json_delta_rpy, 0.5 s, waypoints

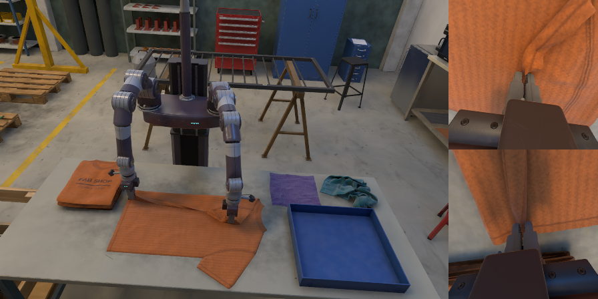R 432 -218 855, 0 0 -100, 100 0 0, 7. L 545 287 854, 0 0 -100, -100 1 0, 7. Base. Camera 1508 241 1952, -81 -1 -58, -4 100 5

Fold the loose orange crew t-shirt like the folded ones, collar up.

{"right": {"position": {"x": 14.3, "y": 0.4, "z": -1.0}, "rotation": {"roll": 0.1, "pitch": -0.4, "yaw": 0.0}, "grip": 0.47}, "left": {"position": {"x": 15.0, "y": 0.0, "z": -4.4}, "rotation": {"roll": 0.1, "pitch": -0.8, "yaw": 0.0}, "grip": 0.47}}
